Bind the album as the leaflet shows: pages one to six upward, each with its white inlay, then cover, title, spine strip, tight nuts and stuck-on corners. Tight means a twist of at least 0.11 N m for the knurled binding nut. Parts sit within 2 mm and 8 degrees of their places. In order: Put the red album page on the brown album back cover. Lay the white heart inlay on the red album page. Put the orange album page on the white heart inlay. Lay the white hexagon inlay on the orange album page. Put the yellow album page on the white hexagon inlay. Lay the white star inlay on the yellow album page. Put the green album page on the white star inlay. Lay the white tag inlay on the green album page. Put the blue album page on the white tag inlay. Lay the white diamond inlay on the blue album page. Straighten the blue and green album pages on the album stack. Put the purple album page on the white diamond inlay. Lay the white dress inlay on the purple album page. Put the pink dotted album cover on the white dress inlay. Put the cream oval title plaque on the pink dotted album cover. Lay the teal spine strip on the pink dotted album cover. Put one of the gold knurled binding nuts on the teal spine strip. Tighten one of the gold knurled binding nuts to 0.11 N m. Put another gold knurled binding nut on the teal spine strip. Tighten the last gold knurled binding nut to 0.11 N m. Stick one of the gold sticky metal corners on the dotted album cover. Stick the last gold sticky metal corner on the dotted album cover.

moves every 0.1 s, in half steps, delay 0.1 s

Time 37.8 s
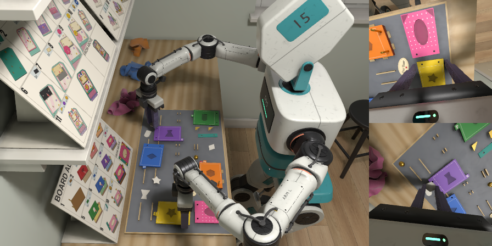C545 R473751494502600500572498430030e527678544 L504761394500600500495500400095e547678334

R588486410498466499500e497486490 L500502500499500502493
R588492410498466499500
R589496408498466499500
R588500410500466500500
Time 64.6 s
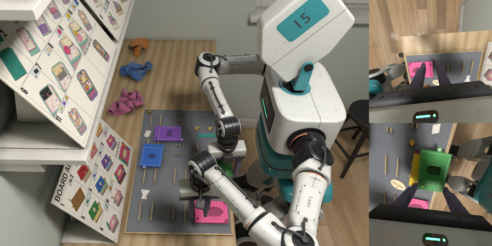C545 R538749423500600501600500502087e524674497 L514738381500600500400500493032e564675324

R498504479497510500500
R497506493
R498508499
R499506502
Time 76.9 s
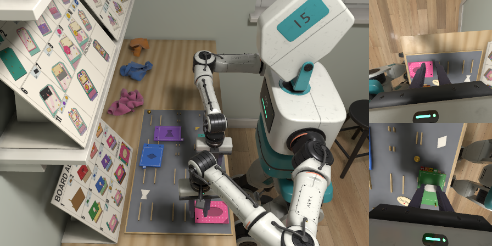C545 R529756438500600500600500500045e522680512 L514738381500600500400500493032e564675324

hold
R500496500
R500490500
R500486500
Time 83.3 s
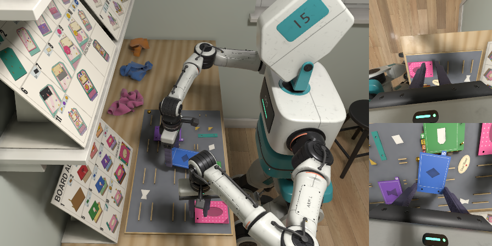C545 R495749448499600500495500400088e522675517 L514738381500600500400500493032e564675324

R557498443498392499500e499504463
R557500443498394499500e500506461
R557502443500394500500e502506455
R556506444500394500500e504506449
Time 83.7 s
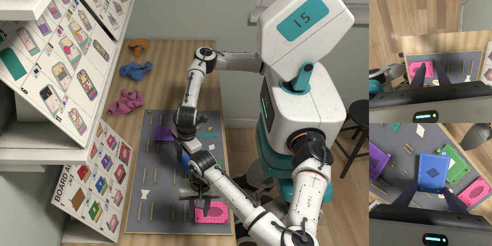C545 R508749435500600499570500429088e522676508 L514738381500600500400500493032e564674324

R550506450500408500500e506504457
R540504460500426500500
R527504472500448500500
R517504483498466499500
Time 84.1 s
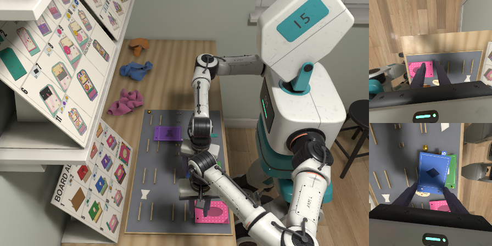C545 R517750426500600500598500481088e523677501 L514738381500600500400500493032e564675324

R509502491498482499500
R504502498500492500500
R501500498
hold
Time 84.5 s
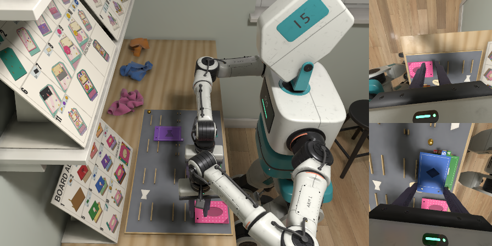C545 R520750423500600499600500498088e523678499 L514738381500600500400500493032e564675324

hold
hold
hold
R517500504
R536500508
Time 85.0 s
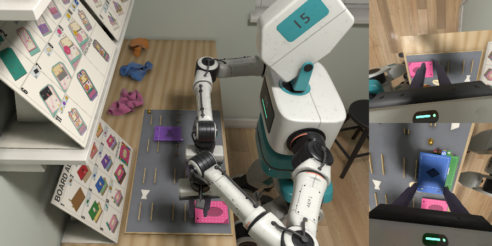C545 R521750423500600499600500498088e523678499 L514738381500600500400500493032e564675324

R540500509502500501500
R534502507
R522504503
R512504501
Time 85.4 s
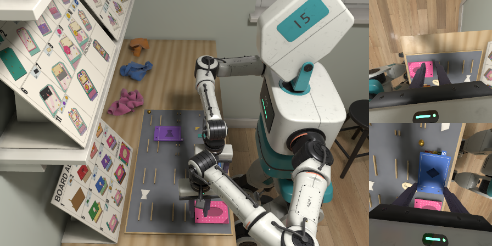C545 R528751425499600500600501498088e523678500 L514738381500600500400500493032e564675324

R507510500
R503514500
R500510500
hold
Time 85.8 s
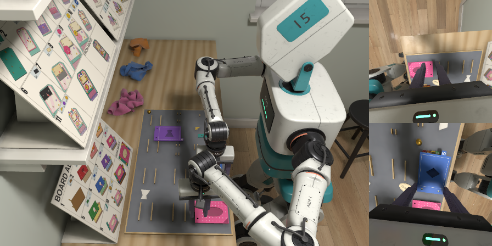C545 R529753425500600500600500498088e523679500 L514738381500600500400500493032e564675324

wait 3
R500500500
R500504500
R500508500
hold
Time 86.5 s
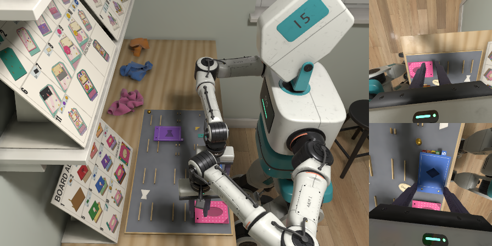C545 R529754425500600500600500498088e523680500 L514738381500600500400500493032e564675324

hold
hold
R500506500
R500512500
R500514500
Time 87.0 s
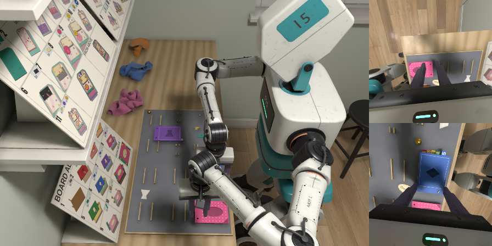C545 R529755425500600500600500498088e523681500 L514738381500600500400500493032e564675324

R500510500
R500506500
R500504500500500500510
hold
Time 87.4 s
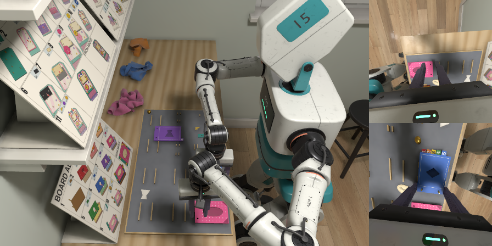C545 R529757425500600500600500498088e523681500 L514738381500600500400500493032e564675324

hold
hold
hold
hold
R500474500e500480503
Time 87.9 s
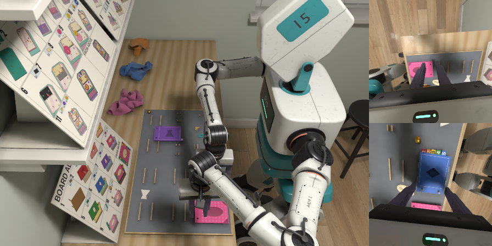C545 R529757425500600500600500498098e523681500 L514738381500600500400500493032e564675324

R497452505500504500500e500468503 L502500504
R475456529500520500500 L506500523
R451472556500538500500 L510504551
R432478579500550500500 L515506584
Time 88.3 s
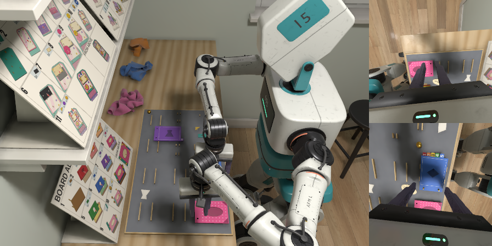C545 R527750427500600500600500491098e523677503 L515738383499600500400499493032e563674325

R425480589500556500500 L521506605e428476550
R423484592500560500500 L523508614
R422490594500562500500e508488576 L524512615
R420494593500562500500 L524514615501500498500
